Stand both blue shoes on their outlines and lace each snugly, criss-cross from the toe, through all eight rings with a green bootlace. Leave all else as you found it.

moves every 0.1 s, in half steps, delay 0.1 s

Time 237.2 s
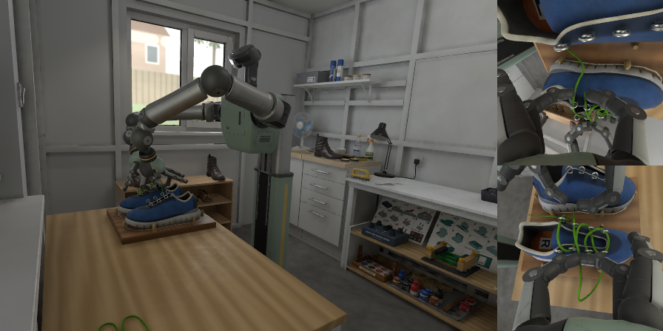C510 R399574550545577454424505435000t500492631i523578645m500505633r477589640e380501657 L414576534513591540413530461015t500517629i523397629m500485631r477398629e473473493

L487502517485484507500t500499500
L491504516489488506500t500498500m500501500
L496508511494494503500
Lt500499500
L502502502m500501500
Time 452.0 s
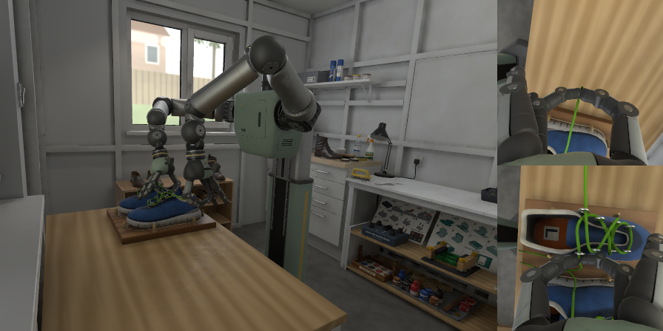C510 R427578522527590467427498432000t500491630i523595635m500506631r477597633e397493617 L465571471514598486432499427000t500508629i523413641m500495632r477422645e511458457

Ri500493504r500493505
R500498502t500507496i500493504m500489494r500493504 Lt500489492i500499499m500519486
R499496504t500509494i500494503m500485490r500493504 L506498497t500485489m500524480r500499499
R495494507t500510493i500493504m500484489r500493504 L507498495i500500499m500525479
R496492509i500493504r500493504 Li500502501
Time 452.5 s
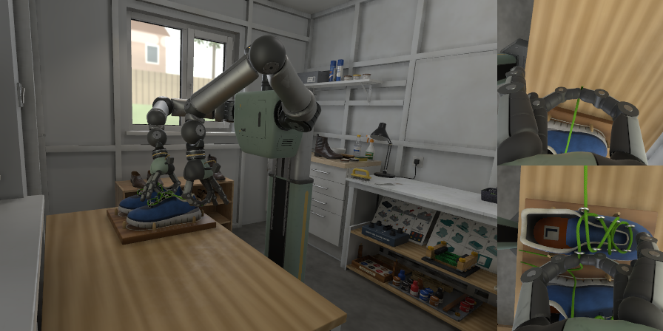C510 R427578523527590467427498432000t500491629i523585641m500505631r477587640e397493618 L465571471514598486432499427000t500508629i523413641m500495632r477422645e511458456

R494490511t500510494i500494503r500493504 L504498499t500485488i500504502r500501500
R494490511t500510494m500484490r500494503 Li500506503r500501500
R494490511m500484489r500495502e499490508
R494492511t500510493i500499500e501488506 Li500504502
R494492511m500483488 Li500504502
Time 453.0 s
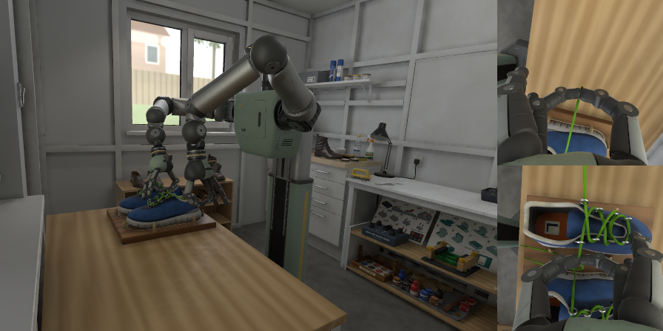C510 R425576525527590467427498432000t500492629i523579645m500505630r477579645e397491621 L465570470514598486432499427000t500508629i523419644m500495632r477423645e511457456

R494492511t500511493
R496492509m500482487
R497494507t500511492
hold
Rt500513491m500480485
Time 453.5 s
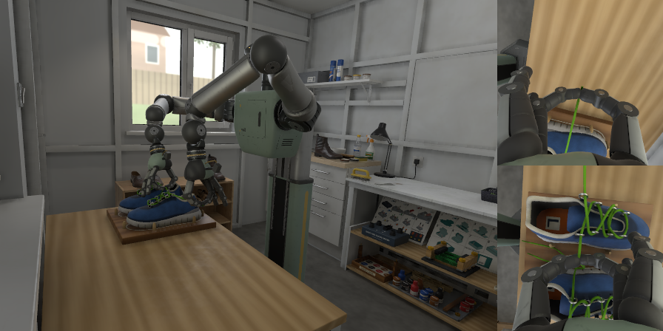C510 R423575527527590467427498432000t500492629i523578645m500505630r477577645e397490623 L465571470514598486432499427000t500508629i523422645m500495632r477423645e511457456

Rt500514490m500478483
Rm500477482
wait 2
R501500504 L506498497
R497500507 L509498494
R496500509 L507498495
hold
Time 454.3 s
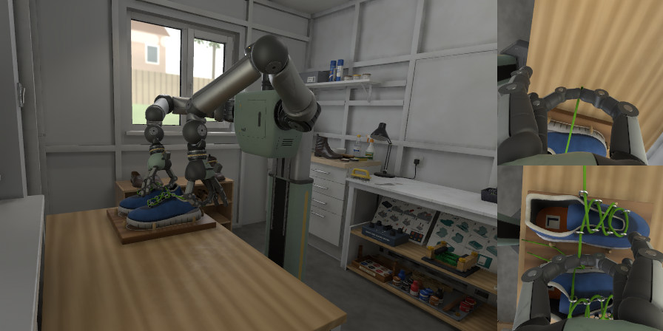C510 R423575528527590467427498432000t500492629i523578645m500505630r477577645e397490624 L466570469514598486432499427000t500508629i523422645m500495632r477423645e512457456

R499498506
hold
L504500499
hold
hold
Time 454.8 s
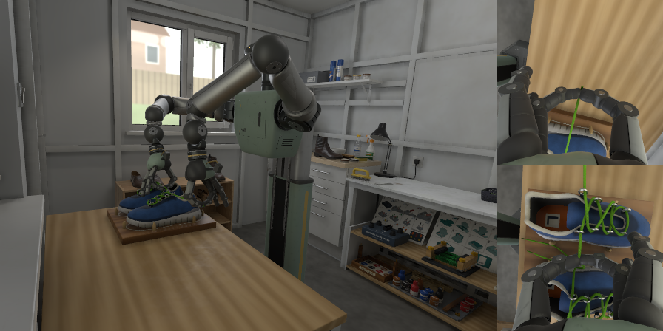C510 R422575528527590467427498432000t500492628i523578645m500504630r477577645e397490624 L466571469514598486432499427000t500508629i523422645m500495632r477423645e512458456

hold
R497498505 L504498497
R493498507 L505498495
R495498507 L507496495
L509496494
L507498495
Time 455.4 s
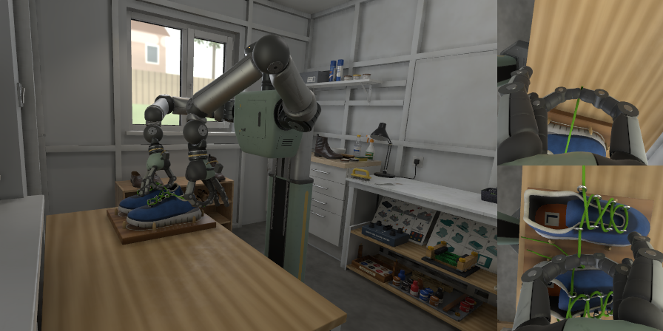C510 R421575529527590467427498432000t500492629i523578645m500504630r477577645e397490625 L467570468514598486432499427000t500508629i523422645m500495632r477423645e514457455

hold
hold
hold
R497496509 L506498497
R498496511 L509498494
R497498509
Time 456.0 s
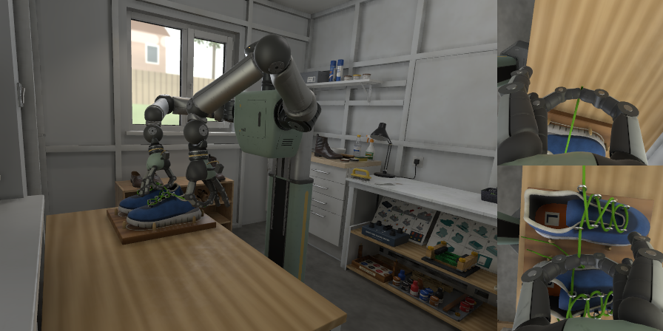C510 R421575529528590467427498432000t500492629i523578645m500504630r477577645e397490626 L467570467514598486432499427000t500508629i523422645m500495632r477423645e514457455

L508500497
hold
hold
hold
R502496500 L501500506
R504496497 L499504514502498502500
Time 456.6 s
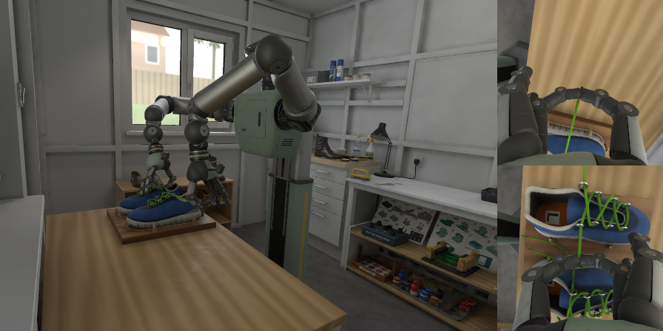C510 R421575529527591467427498432000t500492628i523578645m500504630r477577645e397490625 L468571467514598486432499427000t500508629i523422645m500495632r477423645e514458455

R504496497t500509493i500506497m500485488r500507497 L507514527509498506500e516526479
Rt500499498i500514492m500499496r500517491 L521528537519496513500e549550455
Rt500491500i500519489m500510500r500523486 L537542548526496522500e578578439
R504496499t500490501i500515490m500512501r500519487 L543552557531494525500e596584438
R504486501t500490501i500511492m500511501r500510492 L537556558529494523500e580574457
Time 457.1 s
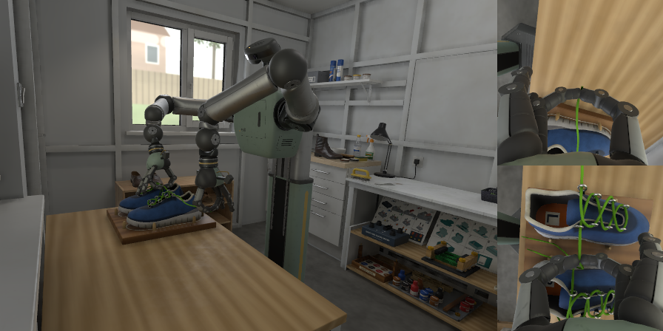C510 R422575529527590467427498432007t500487628i523595636m500511630r477598633e397490625 L474580479501600504435504425000t500508629i523422645m500495632r477423645e530472443

R502472502t500495501i500508494m500506501r500505496 L522558555524496518500e554572472
R498450502t500498500m500501500 L509560549516498511500e520570484
R498434502 L495558540509498506500e491554494
R500442502t500501500 L488554533
R502460502 L487552529
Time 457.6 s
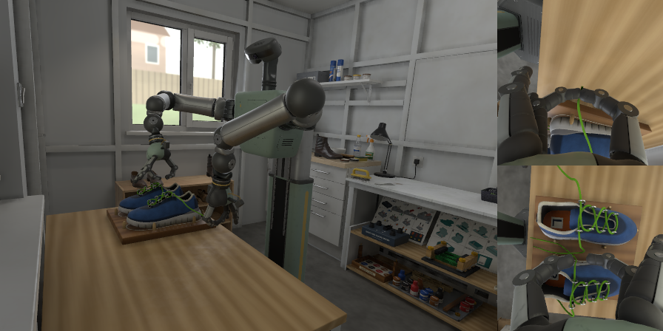C510 R421562529527590467427497432016t500482629i523603629m500516631r477601630e397484627 L475596491491598517436507424000t500508629i523422645m500495632r477423645e533488439

R502480502 L488542523
L491530518t500485489r500499500
L498516511t500490492i500494497m500517486r500493497
L501504504t500501497i500484490m500502494r500482491
Lt500508499i500482489m500491498r500482489
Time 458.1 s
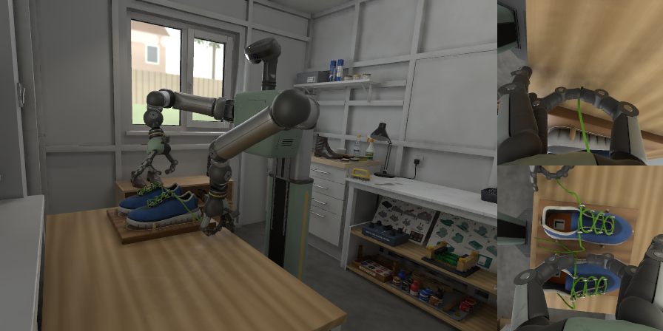C510 R422560529527590467427498432015t500483629i523603629m500516630r477601630e398483627 L473603494491598517436507424000t500509629i523417643m500495631r477416642e527493441

Lt500509500m500489499r500485490
Lt500510501i500489492m500488501
Lt500505501i500492493m500494501r500494495
Lm500499500
Li500496497m500501500
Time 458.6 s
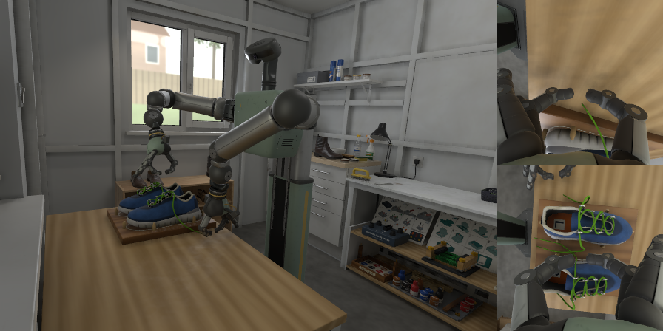C510 R422560529527590467427498432015t500483629i523603629m500516630r477601630e398483627 L473603494491598517436507424017t500518629i523399630m500483630r477403634e527493441

Lr500496497
L502496502t500499500r500496496
L500484502
L500468500r500497497
L500442500
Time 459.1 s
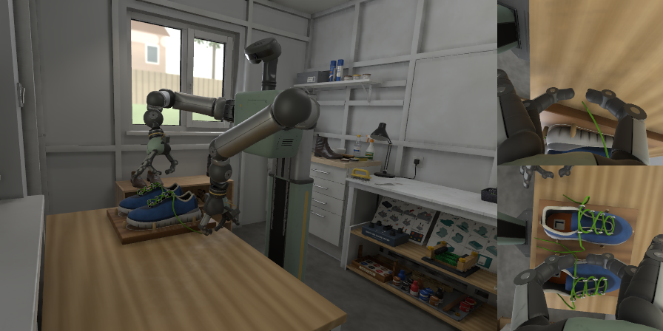C510 R422560529527590467427498432015t500483629i523603629m500516630r477601630e398483627 L473600494491598517436507424015t500517629i523397629m500484630r477399630e528491440

L500418500
L495406497r500499499e515442503
L486404490
L475406484
L467408477
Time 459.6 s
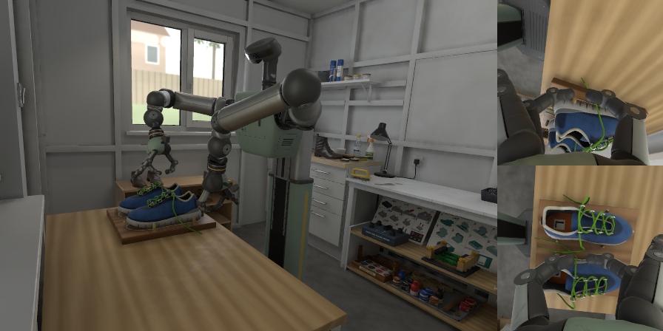C510 R422560529527590467427498432015t500483629i523603629m500516630r477601630e398483627 L470576492490598517436507424015t500517629i523397629m500484630r477398629e533477441

L463414476
L465422476e495454515
L472442483e492464514
L484464491
L493480495
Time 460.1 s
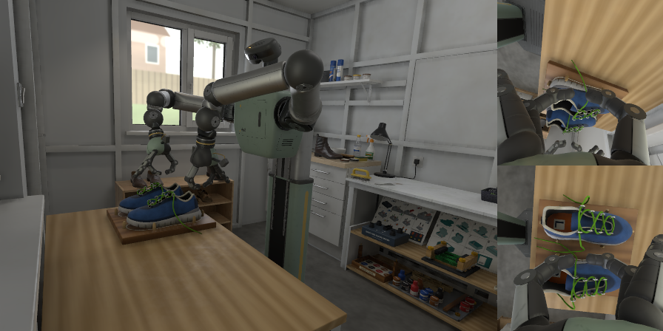C510 R422560529527590467427498432015t500483629i523603629m500516630r477601630e398483627 L461558486490598517436507424015t500517629i523397629m500484630r477398629e533468444

hold
hold
hold
R501492508500494502500t500496500m500504500 L504492497498496498500t500504500m500496500
R501480516499488506500t500492500m500507500 L509484492498488498500t500507500m500493500
R501462530500480512500t500489501m500510500 L515468483499480496500t500511500m500490500
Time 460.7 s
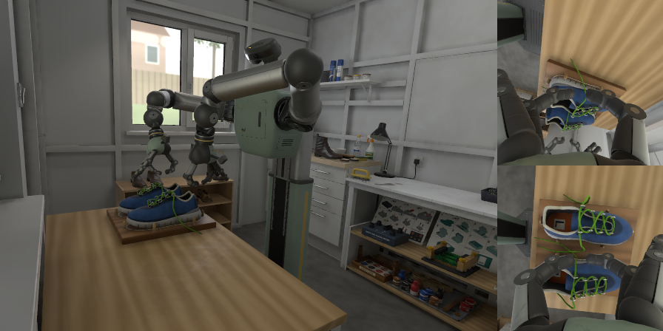C510 R421558530527591468430496429020t500481629i523603629m500519631r477601630e398482628 L462556485491598516439507421020t500519629i523397629m500482630r477398629e534467444

R504446542501470516500t500488501m500512500 L524452473499472494500t500512500m500488500
R504432554500460520500t500487502m500512502e515446526 L530438462497460492500t500513502m500488502
R501424563500454522500t500487507m500512507 L533432457496454491500t500513506m500488506e537454514
R502428558502458520500t500487511m500510510 L530434462498458490500t500513511m500490510e534440522
R503440548503464516500t500488512m500508511e522442522 L525446469497466492500t500511513m500492511e526454520
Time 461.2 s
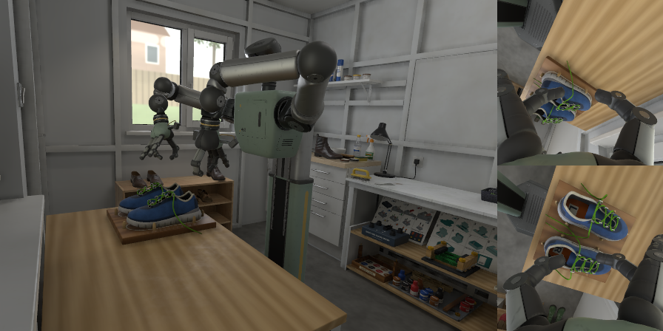C510 R421543543520595476457486411051t500465633i523603629m500534635r477601630e402469636 L468542476492599512467509406050t500534632i523397629m500467634r477398629e545457446

R500460535502474510500t500492509m500507509e523448514 L516464479497478494500m500492510e514476512
R500474520501484506500e516466507 L510478486499486496500m500495506
L505490493t500501502
R501496504 Lt500501500
Lt500500499
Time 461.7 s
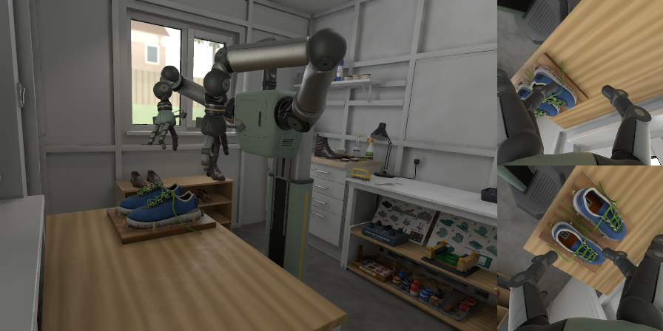C510 R421535550517596480474484405071t500455644i523603629m500543645r477601630e405461639 L472535472494599510483509402070t500544644i523397629m500457645r477398629e548454448

R502498502 Lt500499499
R502498502500500502500 Lt500500499
hold
hold
hold
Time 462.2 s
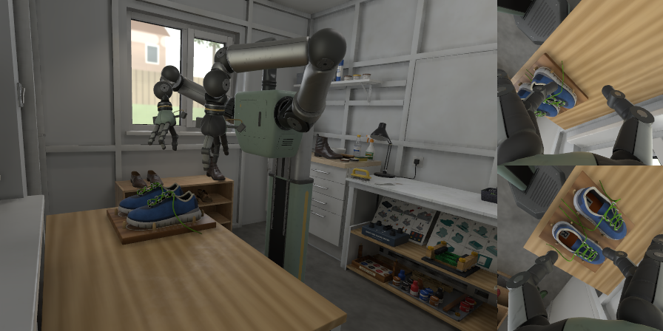C510 R421535550517597480474485405070t500455644i523603629m500543646r477601630e405461639 L472535472495599510482509402070t500545643i523397629m500457646r477398629e548454448

hold
hold
hold
hold
hold
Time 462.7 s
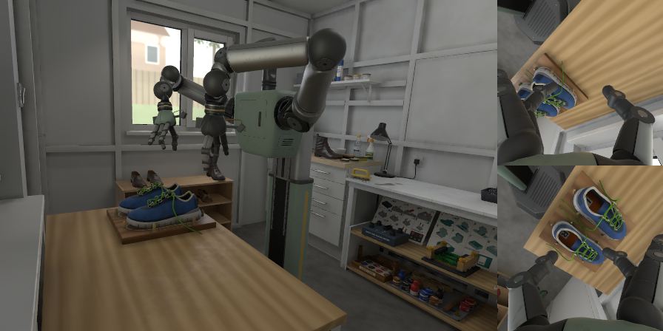C510 R421535550517597480474485405070t500455644i523603629m500543646r477601630e405461639 L472535472495599510482509402071t500545643i523397629m500457646r477398629e548454448

hold
hold
hold
hold
hold
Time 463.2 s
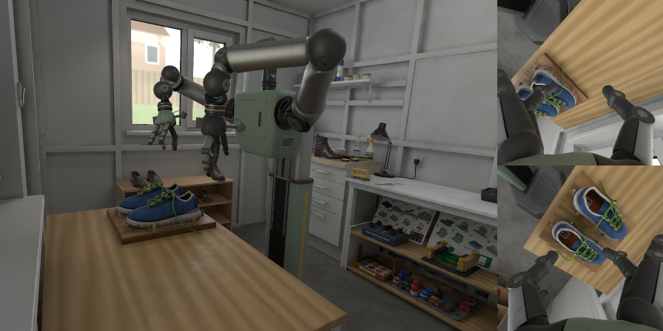C510 R421535550517597480474485405070t500455644i523603629m500543646r477601630e405461639 L472535472495599510482509402071t500545643i523397629m500457646r477398629e548454448

done
